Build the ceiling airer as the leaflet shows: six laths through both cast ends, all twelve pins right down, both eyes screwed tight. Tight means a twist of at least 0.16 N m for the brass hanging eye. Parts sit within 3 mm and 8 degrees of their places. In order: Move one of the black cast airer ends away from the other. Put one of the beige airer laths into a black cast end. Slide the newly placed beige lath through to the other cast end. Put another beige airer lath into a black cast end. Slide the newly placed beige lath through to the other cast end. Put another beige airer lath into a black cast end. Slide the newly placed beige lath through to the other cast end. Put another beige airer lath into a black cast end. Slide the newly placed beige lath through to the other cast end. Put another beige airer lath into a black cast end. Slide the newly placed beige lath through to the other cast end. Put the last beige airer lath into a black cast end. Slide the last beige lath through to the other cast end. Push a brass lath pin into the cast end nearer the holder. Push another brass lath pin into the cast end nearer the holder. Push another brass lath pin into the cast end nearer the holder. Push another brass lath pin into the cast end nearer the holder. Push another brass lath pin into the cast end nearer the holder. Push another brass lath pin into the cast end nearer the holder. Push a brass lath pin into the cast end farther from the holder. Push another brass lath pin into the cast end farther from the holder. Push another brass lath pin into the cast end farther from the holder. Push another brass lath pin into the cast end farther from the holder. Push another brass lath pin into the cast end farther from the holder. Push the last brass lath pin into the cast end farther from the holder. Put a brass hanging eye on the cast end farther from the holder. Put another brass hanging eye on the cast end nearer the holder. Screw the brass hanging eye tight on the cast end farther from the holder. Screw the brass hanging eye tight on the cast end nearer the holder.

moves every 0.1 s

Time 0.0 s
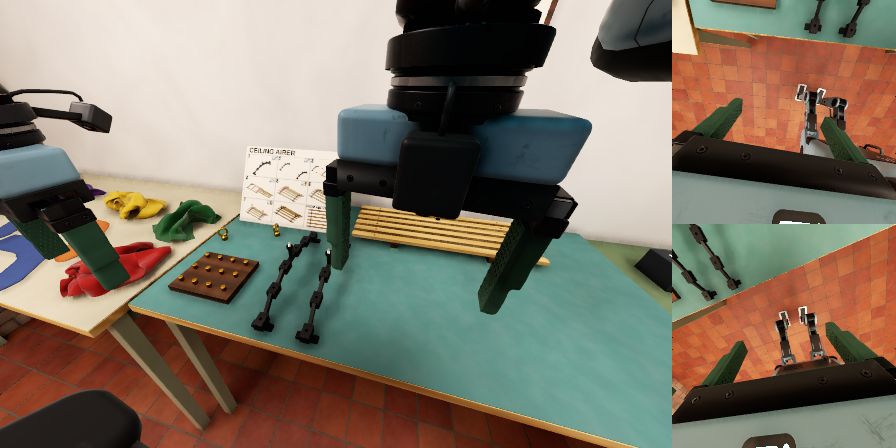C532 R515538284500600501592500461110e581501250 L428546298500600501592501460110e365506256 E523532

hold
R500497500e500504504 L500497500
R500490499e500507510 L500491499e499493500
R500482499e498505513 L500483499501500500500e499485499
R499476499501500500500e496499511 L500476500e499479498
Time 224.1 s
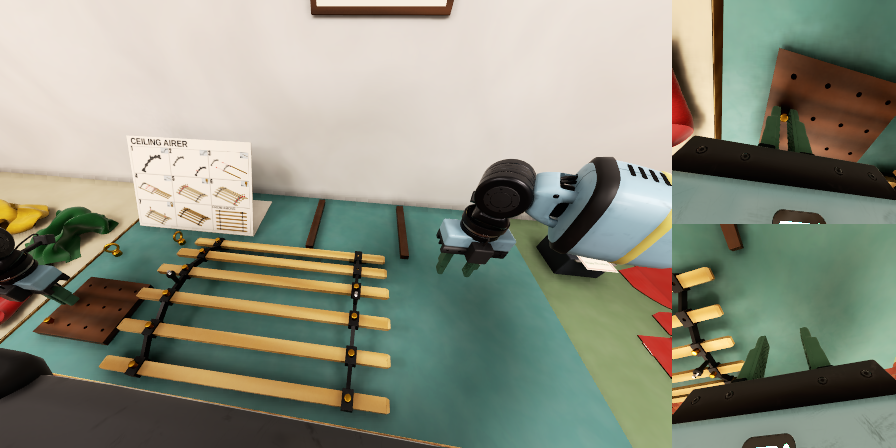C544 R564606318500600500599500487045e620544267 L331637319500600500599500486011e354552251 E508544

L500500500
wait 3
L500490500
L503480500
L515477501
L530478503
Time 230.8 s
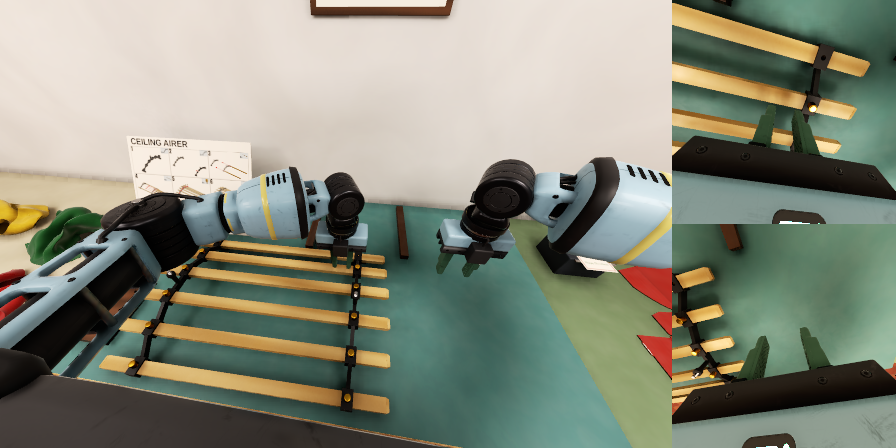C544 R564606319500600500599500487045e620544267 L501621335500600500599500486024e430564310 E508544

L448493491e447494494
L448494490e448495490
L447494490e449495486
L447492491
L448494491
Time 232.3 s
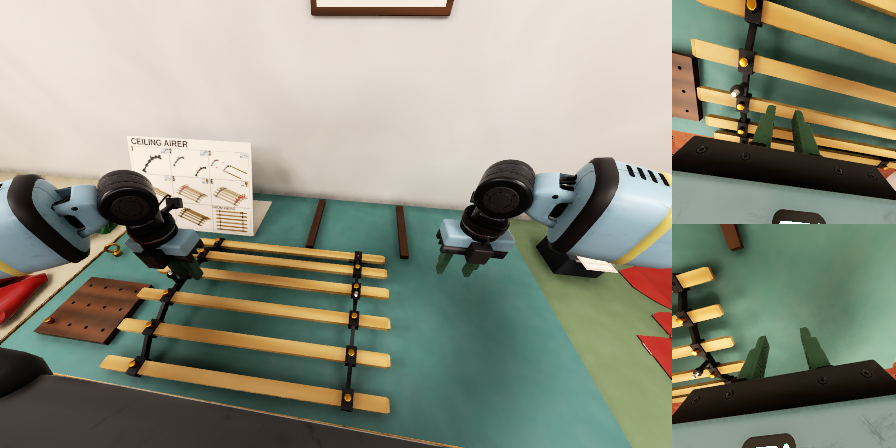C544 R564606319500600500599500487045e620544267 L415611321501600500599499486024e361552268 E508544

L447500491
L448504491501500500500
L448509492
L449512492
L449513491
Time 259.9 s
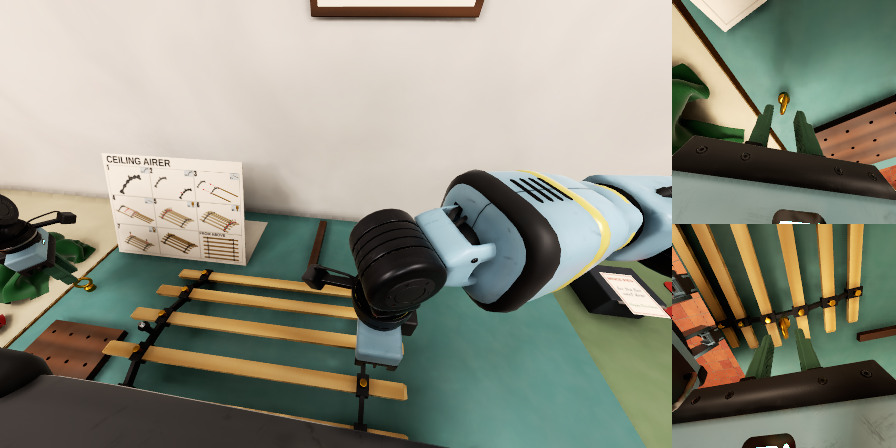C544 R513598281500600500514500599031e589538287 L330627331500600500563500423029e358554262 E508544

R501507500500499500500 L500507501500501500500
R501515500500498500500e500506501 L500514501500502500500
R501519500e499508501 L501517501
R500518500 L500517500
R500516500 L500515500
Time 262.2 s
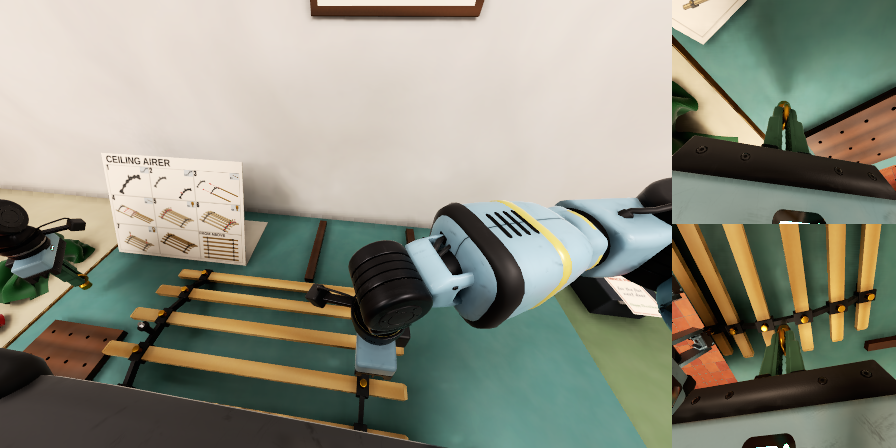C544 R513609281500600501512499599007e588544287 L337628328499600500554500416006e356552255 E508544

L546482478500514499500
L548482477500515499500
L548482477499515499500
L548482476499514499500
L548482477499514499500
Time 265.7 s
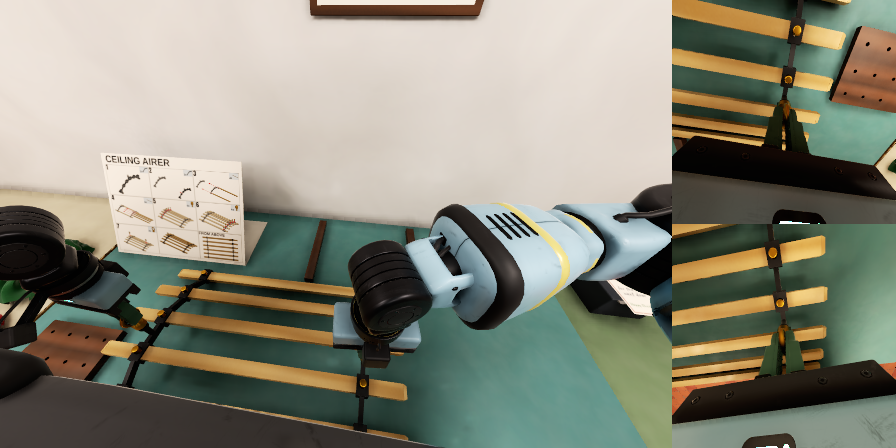C544 R513609280500600500599500485007e588545287 L403608296500600500405500530006e351544238 E508544

R499500501500550500500 L499501499501533499500
R500500501500550500500 L499501499501513499500
R500500501500550500500e500501499
R500500501500547500500
R500500501500530500500 L500501499500500500500
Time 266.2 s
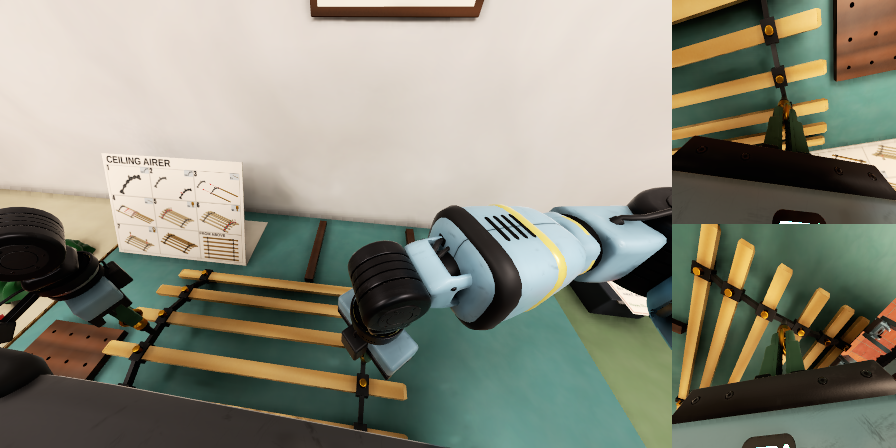C544 R513609281500600500549500413007e588547288 L403609296500600500418500557006e352544238 E508544

R500500501500511500500
hold
hold
R500500501500499500538 L499501499500500499539
hold
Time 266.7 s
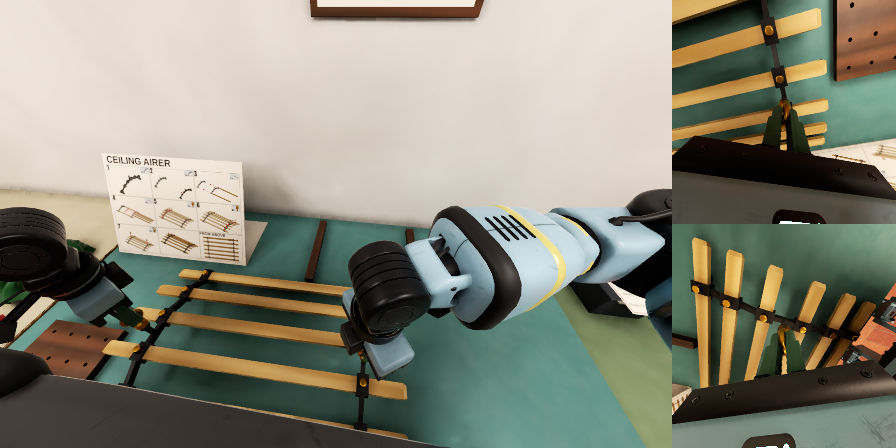C544 R513609281500600501540501408015e589547288 L403609296500600500418500557016e352544238 E508544

L500501499500500500500
hold
L500500500
hold
R500500500500496500500 L500500500500496500500
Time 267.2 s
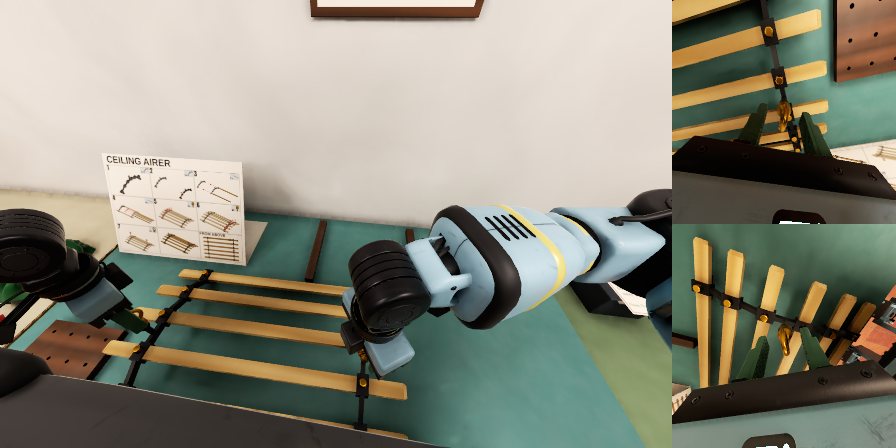C544 R513609281500600500540500409045e589547287 L403609295500600500418500557045e352544238 E508544

R500500500500477500500 L500500500500477500500
R500500499500457500500e499496501 L501500500499457500500e499504500
R500500499500447500500 L501500500499447500500
R500500500500445500500 L500500501500445500500
R500499501500444500500e499496500 L500500500500444500500
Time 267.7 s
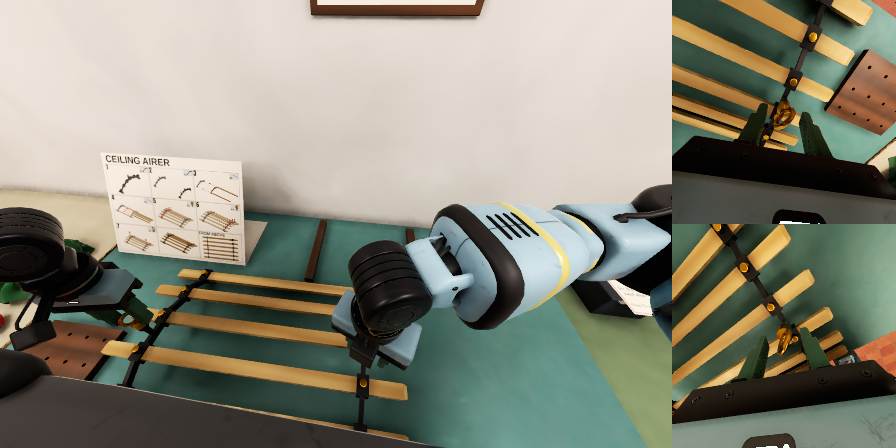C544 R513609281500600501592500460045e588546287 L403609295500600500401500487045e352544238 E508544

R500500500500444500500 L500500500499444500500
R500500500500444500500 L500500500499444500500
R500500500499444500500e500497500 L500500501499444501500
R500500500500445500500 L501500501499445501500
R500500500500445500500 L500500501500445500500
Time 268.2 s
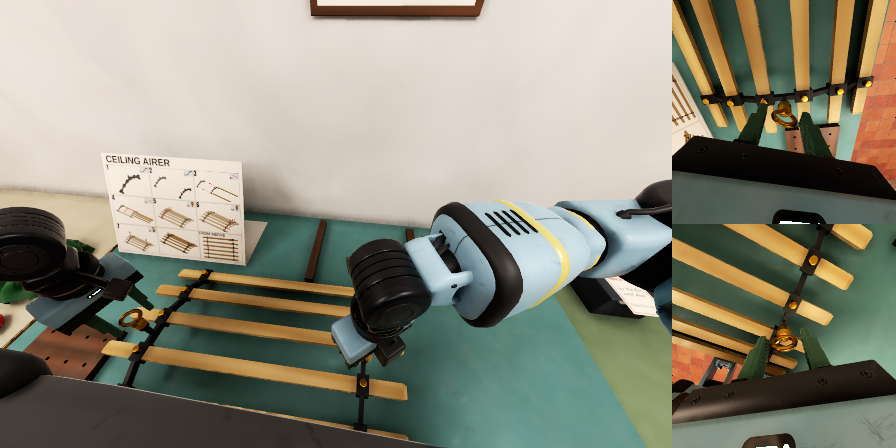C544 R513609281500600500581500559045e588544287 L403609296500600500461500408045e352544238 E508544

R500501500500445500500e500498500 L500500500500445500500
R500500500500444500500 L500500500499444500500
R500500500500444500500 L500500500499444500500e499503501
R500500500500445500500 L500500500500445500500
R500500500500445500500e500496500 L500500500500445500500
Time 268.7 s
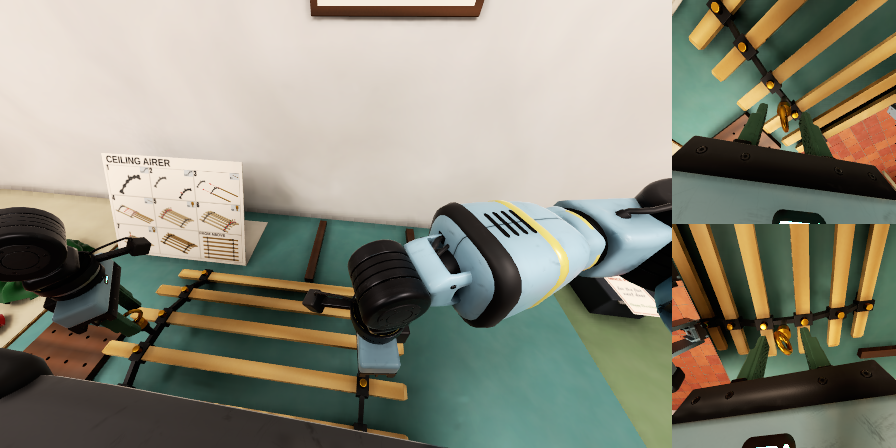C544 R513609281500600500491500600045e588544287 L403609296500600501559500420045e352545238 E508544

R500500500500445500500 L499500499499445500500
R500500500500445500500 L499500500499445500500
R500500500500445500500 L500500500499445500500
R500500500500445500500e500497500 L500500500499444500500
R500500500500444500500 L500500500499444500500
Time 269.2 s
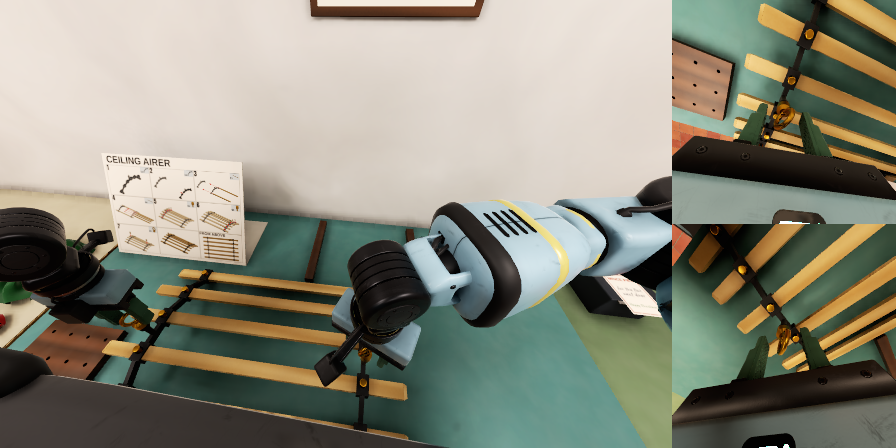C544 R513609281500600500410500544045e588543288 L403609296500600500600500510045e352544238 E508544

R500500500500444500500 L500500500500445500500
R500500500499445500500e500498500 L500500500500445500500e500503499
R500500500499445500500 L500500500499445500500
R500500500500445501500 L500500500499445500500
R500500500500445501500e501498500 L500501499499445501500
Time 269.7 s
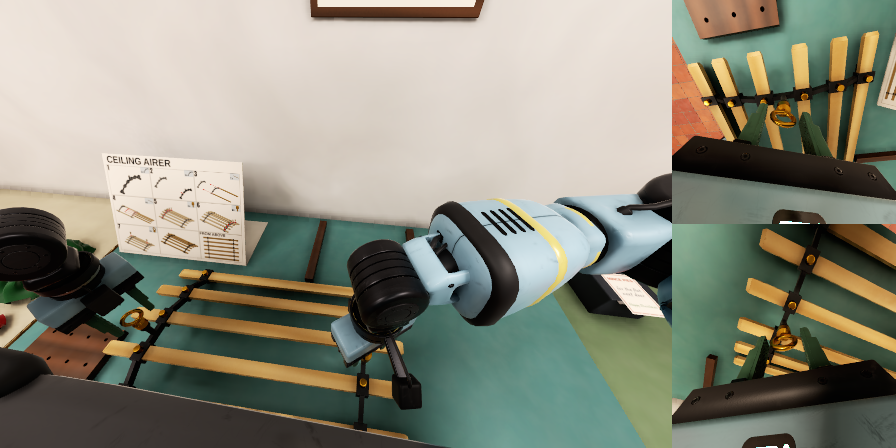C544 R513609281500600500417500445045e588543288 L403609296500600500542500591045e352545238 E508544

R500500500500445500500 L500500500500445501500
R500500500500445500500 L500499500500445500500
R500500500500448501500e500497499 L500500500500448500500
R500500500500468501500 L500500500500467500500
R500500500500489500500
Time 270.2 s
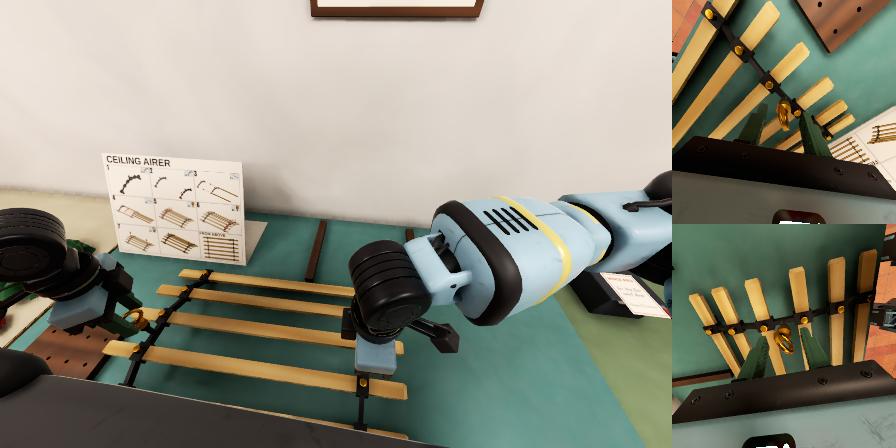C544 R513609281500600500491500400045e588541288 L403609296500600500455500590045e352545238 E508544

hold
R500500500
R500500501500500500460 L501500500500500500460
R500500501500500500460 L501500500500500500460
R500500500500500500461 L500500500500500500464
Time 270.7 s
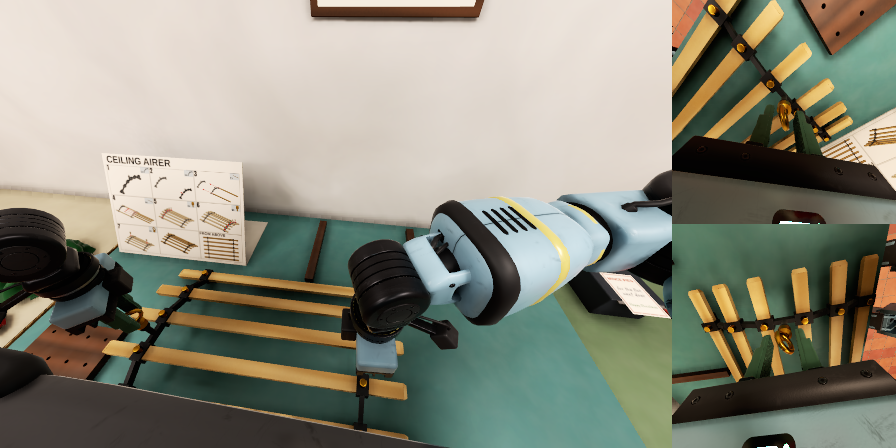C544 R513609281500600500493500400025e588541288 L403609296500600500454500589021e352545238 E508544

hold
hold
hold
hold
hold
R500500500500523500500 L500500500500523500500
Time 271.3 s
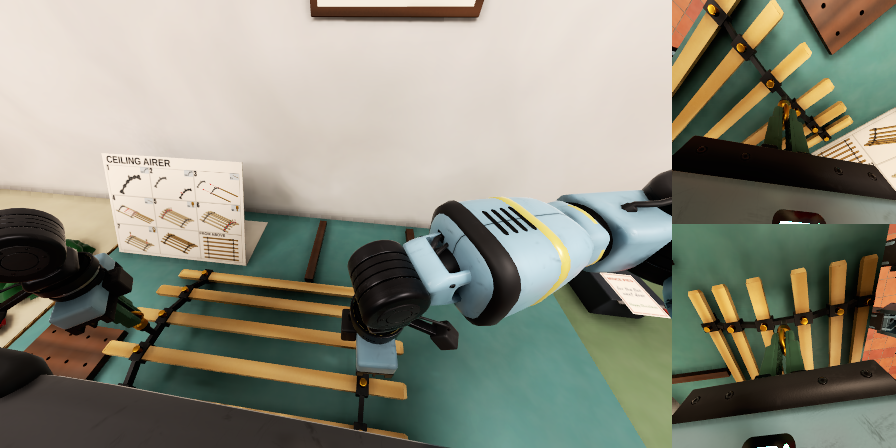C544 R513609281500600500489500401007e588541288 L403609296500600501458499591006e352545238 E508544

R500500500500546500500 L500500500500546500500
R500500500500555500500 L499501500500554500500
R500500500500555500500e500500500 L499501500500555500500
R500500500500555500500 L499500501500556500500
R500500500500556499500 L499500501501556500500
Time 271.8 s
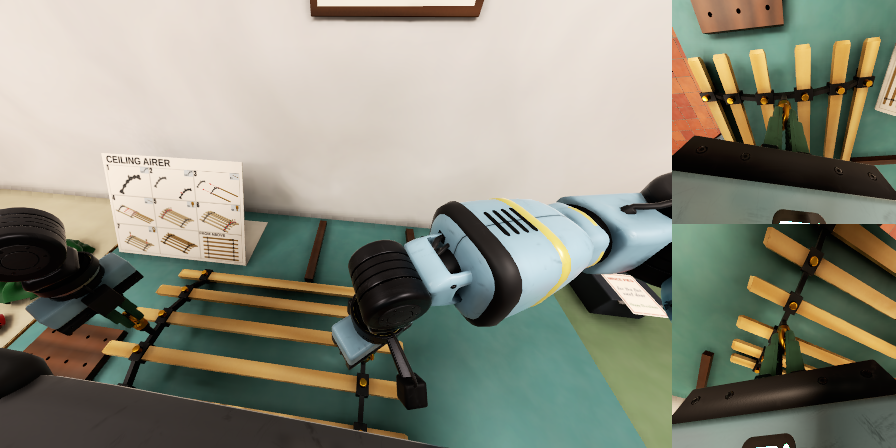C544 R513609281500600500409500458007e588542288 L403609295500600500555500583006e352544238 E508544

R500500500500555500500 L500500501501555500500e499503500
R500500500500555500500 L500501501501555500500
R500500500500555499500e498499501 L500500501501555499500
R500500500500556500500 L500500501501555499500
R500500500500556500500 L500501501501556499500
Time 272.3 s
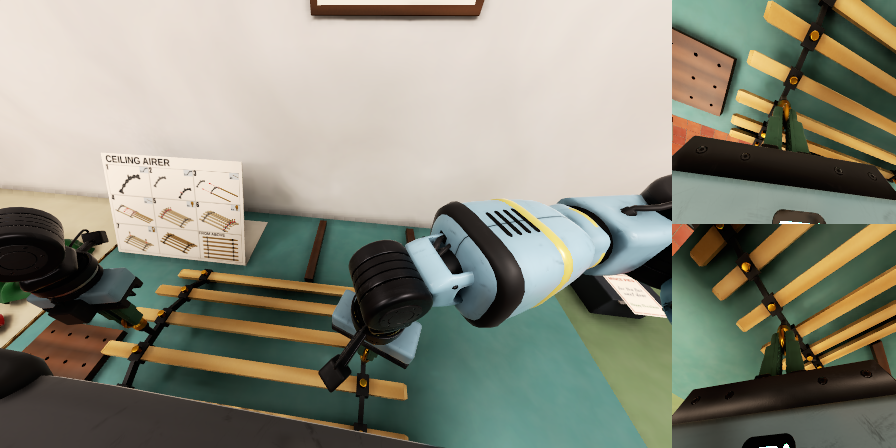C544 R513609281500600501417499556007e588543287 L403608295500600500600500496006e352545238 E508544

R500500500499556500500e499500499 L500501501501556499500
R500500500499555500500 L500501501501555499500
R500500500500555499500 L500501501501555499500
R500500500500556500500 L501501501501556499500e499503499
R500500500499556500500 L501501501501556499500
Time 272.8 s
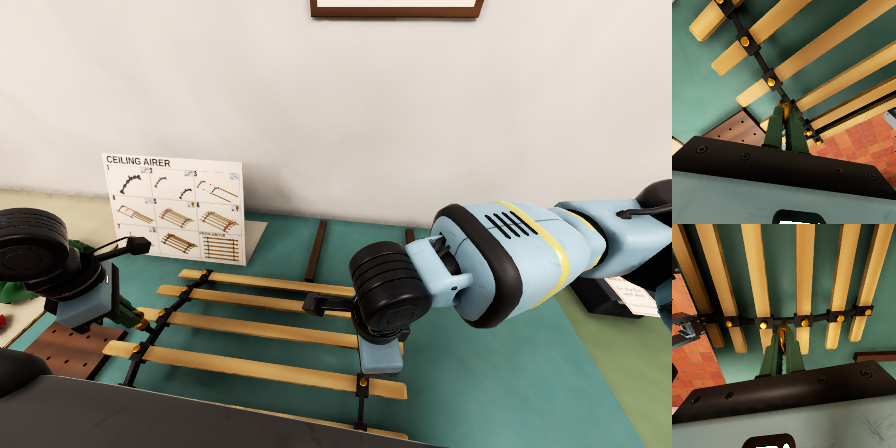C544 R513609281500600501506499600007e588544287 L403609295499600500547500412006e352545239 E508544

R500500500499556499500e499500501 L501500501501556498500
R500500500500556500500 L501500501501556498500
R500500500500555500500 L501500501501555499500
R500500500499556500500 L501500500500556499500
R500500500500556500500 L501501500500556499500
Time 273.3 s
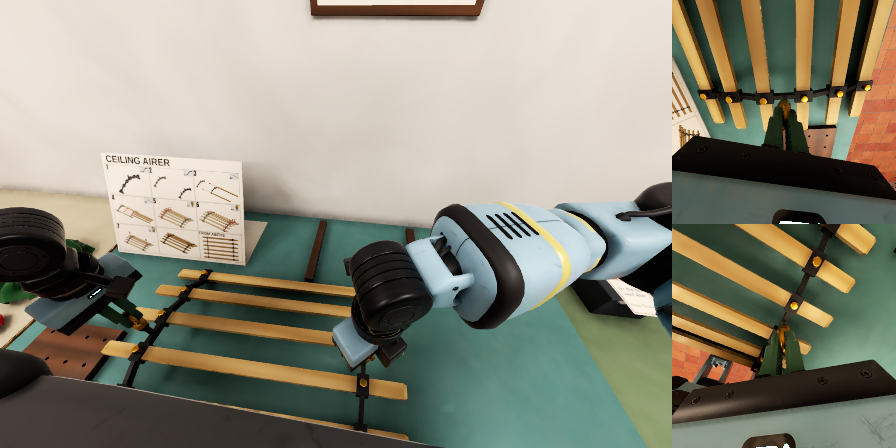C544 R513609281500600501589500545007e589545287 L403609295499600500448500415006e352544238 E508544

R500500500500555500500e499500500 L501501500500555499500
R500500500499555500500 L501501500500555499500
R500500500499556500500 L501501500500556499500
R500500500499555500500 L500501500500555499500
R500500500499555500500e500501500 L500501500500555499500
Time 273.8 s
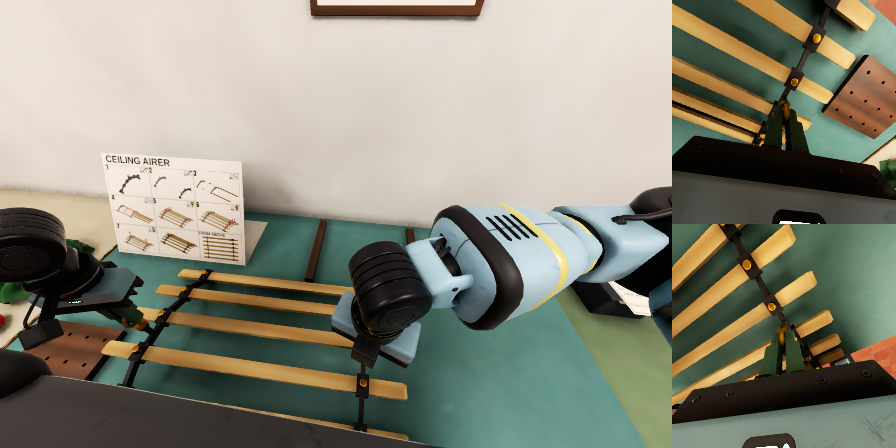C544 R513609281500600501585500447007e589547287 L403609295499600500400499501006e352544238 E508544

R500500500499556500500 L500501500500555499500
R500500500499552500500 L500501500500552499500
R500500500499533500500 L500501500500533499500
L500500500500512499500
Le499503499
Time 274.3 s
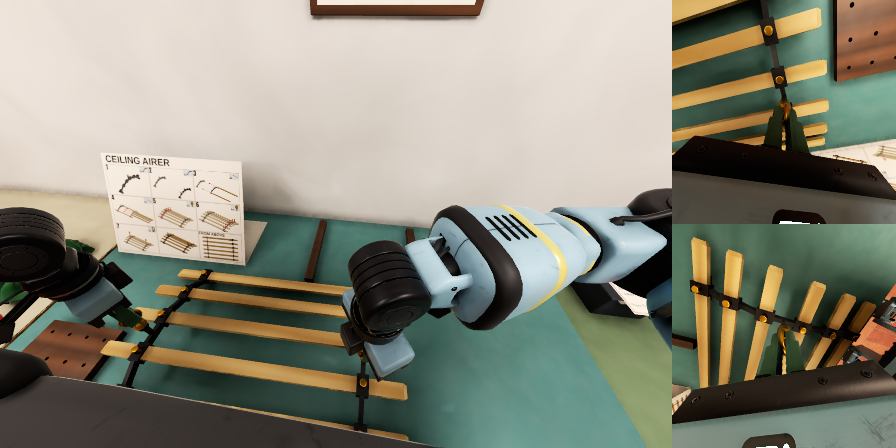C544 R513609281500600500540500408007e588547287 L403609295500600500418500558006e352544238 E508544

R500500500500500500500
hold
hold
R500500500500500500538 L500501500500500500539
hold
L500500500
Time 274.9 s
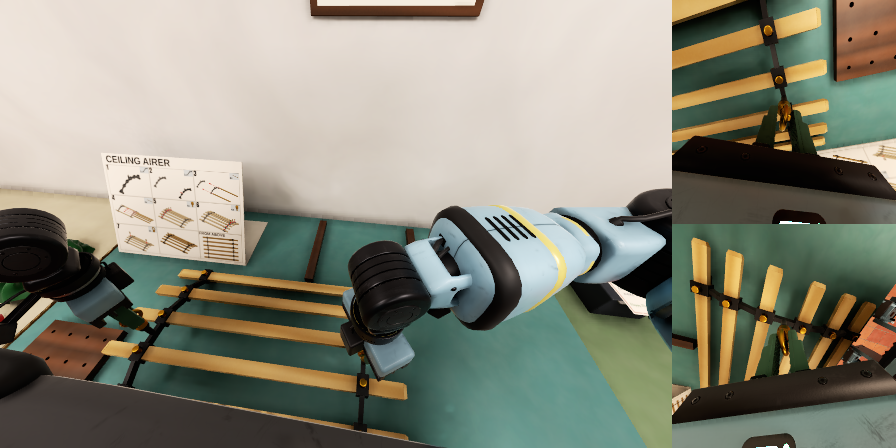C544 R513609281500600500540500408021e588547287 L403609296499600500418499558026e352545238 E508544

hold
hold
hold
R500500500500496500500 L500500500500496499500
R500500500500477500500 L500500500500477500500
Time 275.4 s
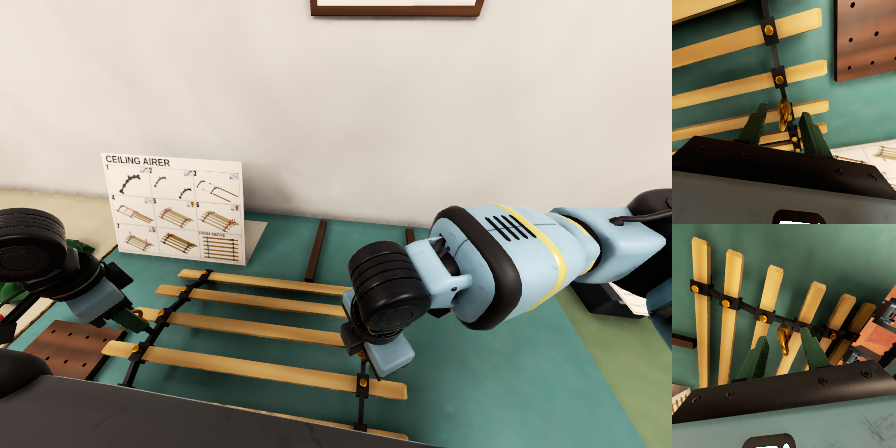C544 R513609281500600500542500409045e589547287 L403609295500600500417500556045e352545238 E508544

R500500500500457500500 L500500500500456500500
R500500500500447500500e500495500 L500500500499446500500
R500500500500445500500 L500500500499445500500
R500500500500444500500 L500500500500445500500
R500500500499444500500 L500500500500445500500
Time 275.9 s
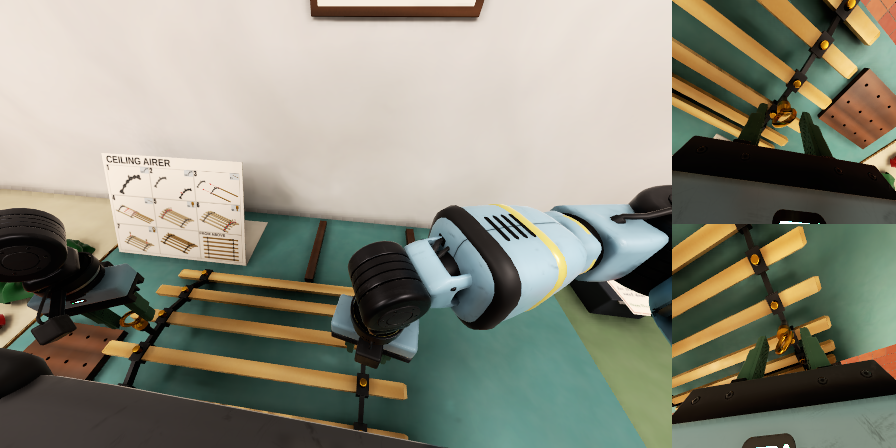C544 R513609281500600501598500479045e588546287 L403609296500600500406500467045e352544238 E508544

R500499500499444500500e500496500 L500500500499444500500e500503501
R500500500500445500500 L500500500499444500500
R500500500500445501500 L500500501499445501500
R500501500500444500500e500497501 L500501500499445500500
R500500500500445500500 L501500500500445500500
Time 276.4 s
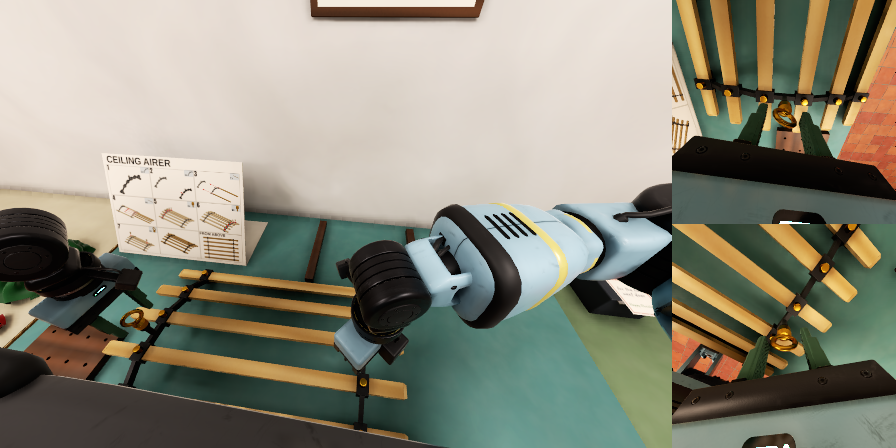C544 R513609281500600500568500574045e588545287 L403609296500600500481500402045e352545238 E508544

R500500500500445500500 L500500499500444500500
R500499500500444500500e500496500 L500500500499444500500
R500500500500445500500 L500500500499445500500
R500500500500445500500 L500500500499445500500
R500500500500445500500e500497500 L500500500499445500500
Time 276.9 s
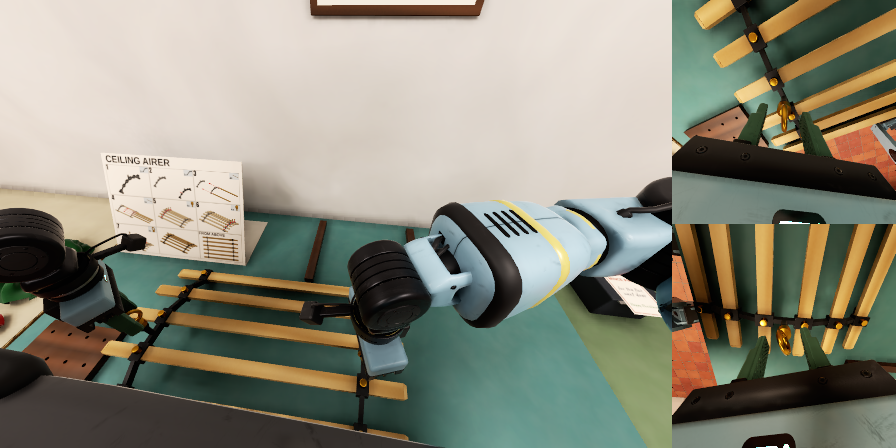C544 R513609281500600500472500596045e588544287 L403609295500600500575500433045e352544238 E508544

R500500500500445500500 L500500500499445500500
R500500500500445500500 L500500500500445500500
R500500500499444500500e500498500 L500500500500444500500
R500500500500444501500 L500500500499444500500
R500500500500445501500 L500500500499445500500e499503501
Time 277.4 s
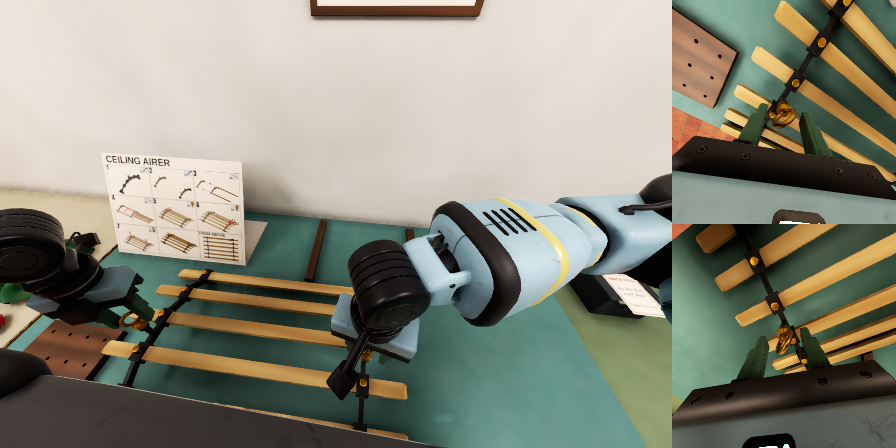C544 R513609281500600500403500524045e588543288 L403609296500600500595500531045e352544238 E508544

R500500500500445500500 L500500500499445500500
R500500500500445500500e499496500 L500500500500445500500
R500500500500446500500 L500501500499446500500
R500500500500444500500 L500500500499444500500
R500500500500444501500e500498500 L500500500499445500500
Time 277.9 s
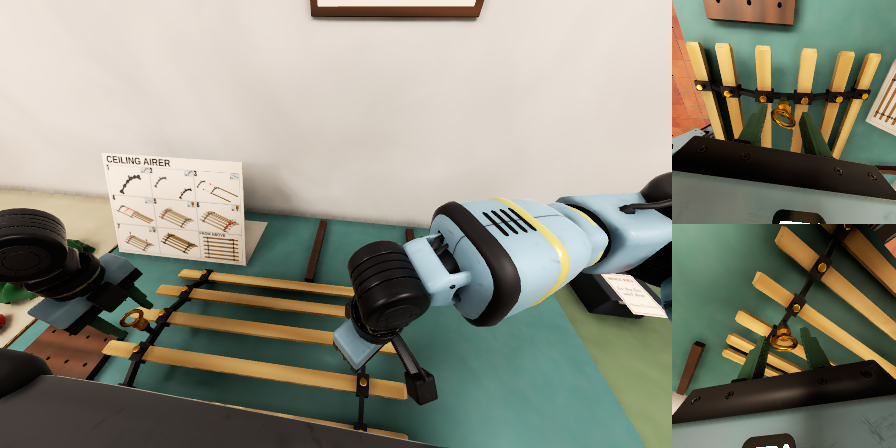C544 R513609281500600500430500429045e588542288 L403609296500600500522500597045e352545238 E508544

R500500500500445501500 L500500500500445501500
R500500500500449500500 L500499500500448501500
R500500500500468500500 L500499500500468500500
R500500500500488500500
L500500500500498500500
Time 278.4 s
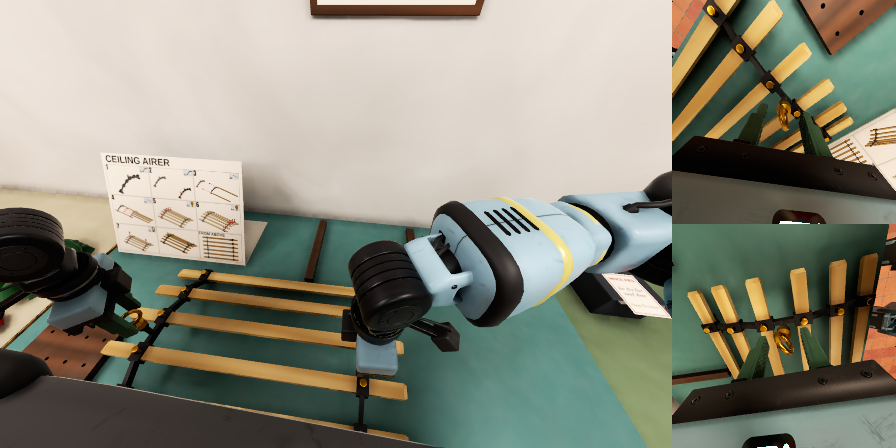C544 R513609281500600500492500400045e588541287 L403609295500600500455500589045e352544238 E508544

hold
hold
R500500500500501500460 L500500500500501500460
R500500500500500500460 L500500500500501500460
R500500500500500500460 L500500500500500500463
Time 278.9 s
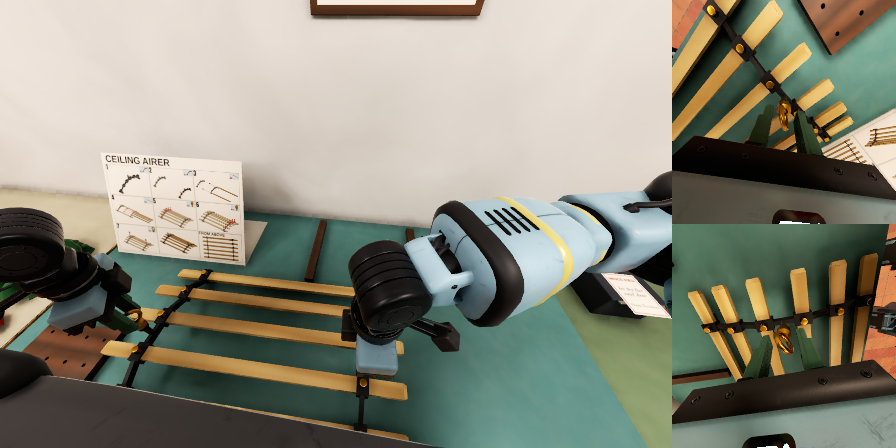C544 R513609281500600500492500400028e588541287 L403609295500600500455500589022e352544238 E508544

R500500500500500500472
hold
hold
hold
hold
R500501500500523500500e499498500 L500501500500523500500
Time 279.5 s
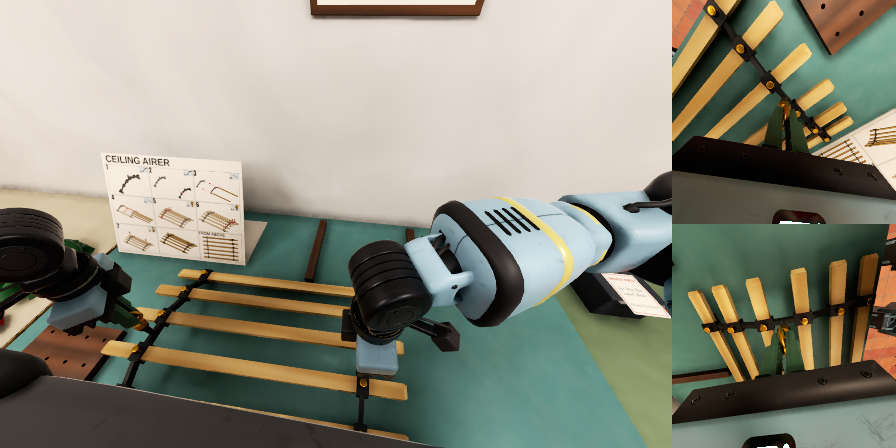C544 R513609281500600500488500401007e588541287 L403609295500600500458500591006e352544238 E508544

R500501500500546500500 L500501500500546500500
R500501500500555500500 L500501500500555500500
R500501500500555500500 L500501500500555499500
R500501500500555500500e500501500 L500501500500555499500
R500500500500555500500 L500501500500555500500
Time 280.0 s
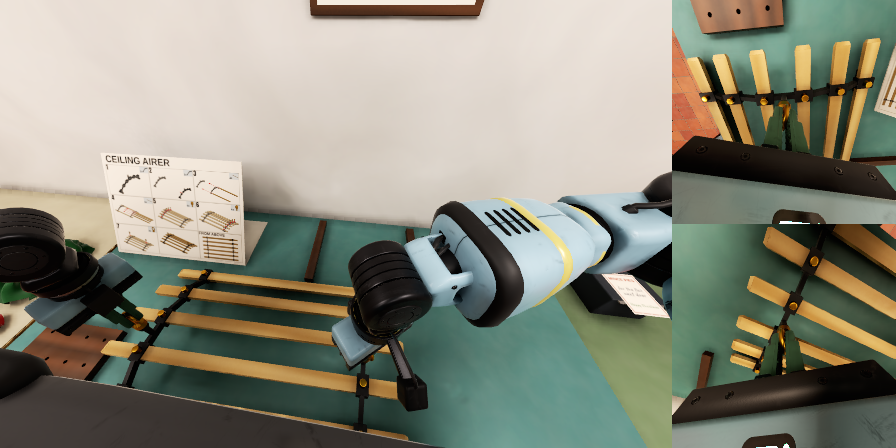C544 R513609281500600500409500458007e588542287 L403609295500600500555500584006e352544238 E508544

R500501500500555500500 L500501500501555499500e500503500
R500501500500555500500 L500501500501555499500
R500501500500556500500 L500501500501556500500
R500501500499556500500e500500500 L500501500500555500500
R500501500499556500500 L500501500501555499500
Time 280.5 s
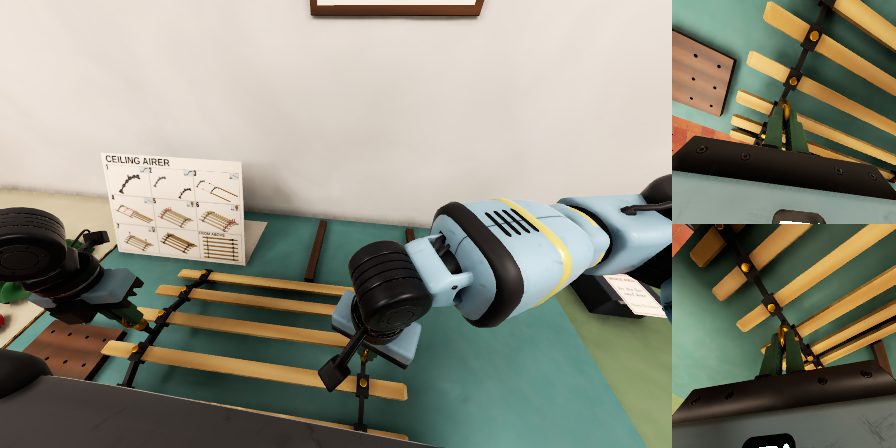C544 R513609281500600500418500557007e588542287 L403609295500600500600500496006e352544238 E508544

R500501500500555500500 L500501500501556499500
R500501500500555500500 L500501500501555500500
R500501500499556500500 L500501500501556499500
R500501500499555500500e500501499 L500501500501555499500
R500501500500555500500 L500501500501555499500e500502500
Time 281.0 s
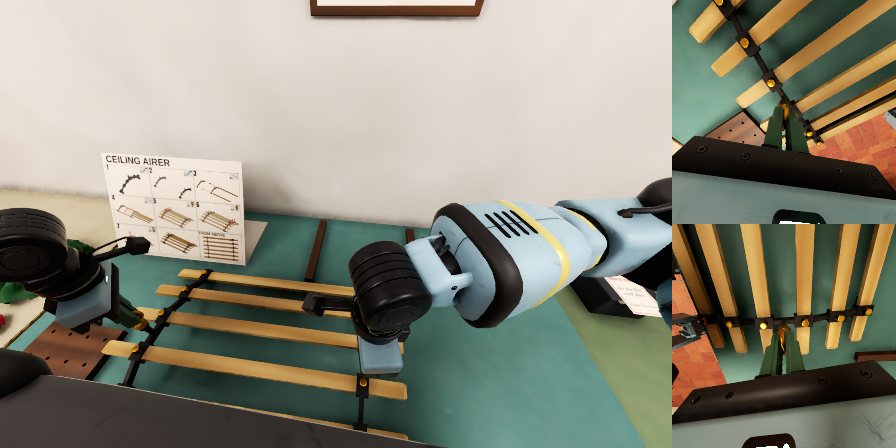C544 R513609281500600500506500600007e588544288 L403609296499600500547500412006e352544238 E508544

R500501500500555500500 L500501500500555499500
R500500500499556500500 L500501500500556499500
R500500500499555500500 L500501500501556499500
R500500500500555500500e499501500 L500501500500555499500
R500500500500555500500 L500501500500555499500
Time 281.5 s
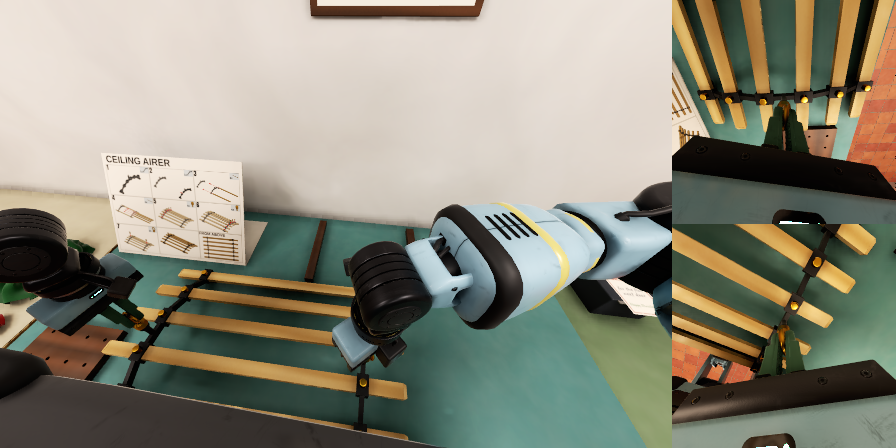C544 R513609281500600501589500546007e588545288 L403609295499600500448500415006e352545238 E508544

R500500500499555500500 L500501500500555499500
R500500500499555500500 L500501500500555499500
R500500500499556500500e499501500 L500501500500556499500
R500500500499556500500 L500501500500555499500
R500500500499556500500 L500501501500556499500
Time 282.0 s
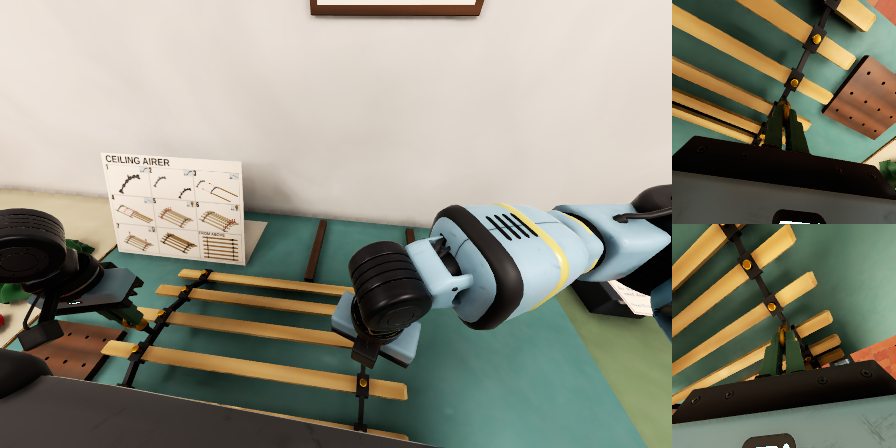C544 R513609281500600501585500447007e588546287 L403609295499600500400499501006e352544238 E508544

R500500500499555500500 L500501501500556499500
R500500500499552500500 L500501501500551499500
R500500500499533500500 L500501500500532499500
L500501500500512499500
R500500500500502500500
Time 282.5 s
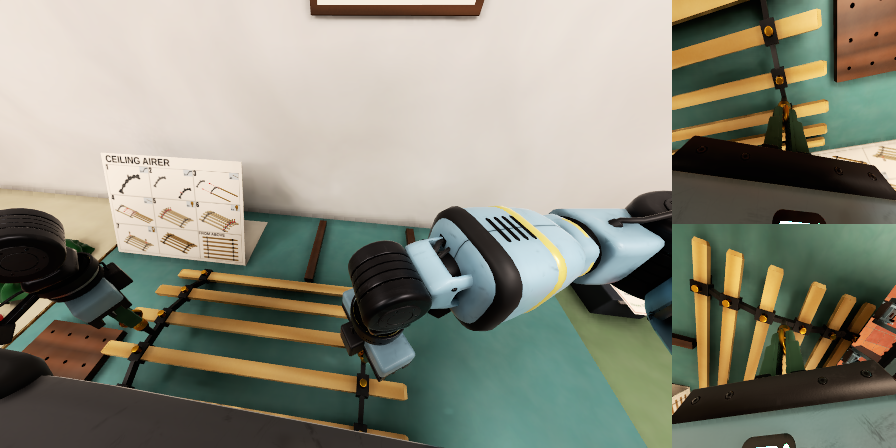C544 R513609281500600500540500409007e589548287 L403609295500600500418500557006e352544238 E508544

hold
hold
R500500500500500500538 L500501501500500500539
hold
hold
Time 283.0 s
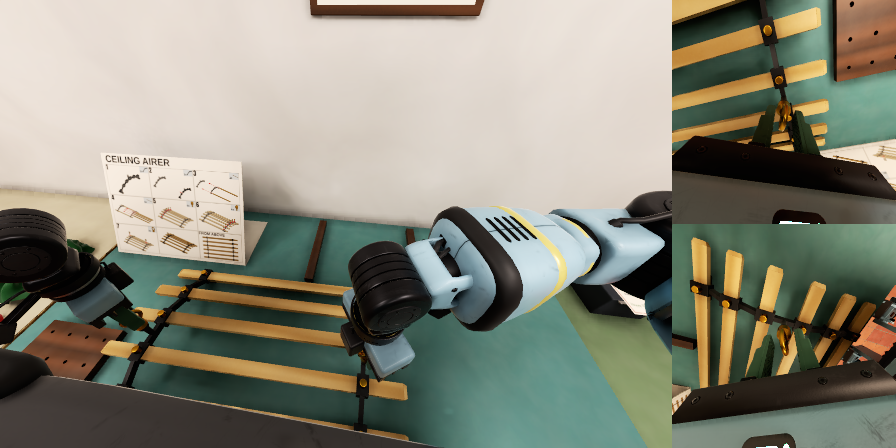C544 R513609281500600500540500408037e589548287 L403609295499600500418499558032e352544238 E508544

L500500500500499499500
hold
hold
R500501500500496500500 L500500500500496500500
R500501500500477500500 L500500500500477500500
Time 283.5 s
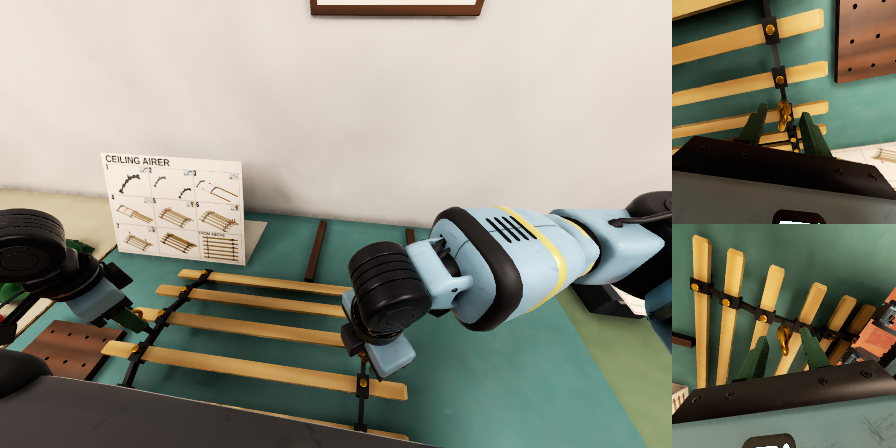C544 R513609281500600500546500411045e589548287 L403609295500600500414500551045e352544238 E508544

R500500500500456500500 L500500500500457500500
R500500500500446500500 L500500499499447500500
R500500500499445500500e499495500 L500500500499445500500
R500500500499445500500 L500500500499444501500
R500500500500445500500 L500500500499445501500
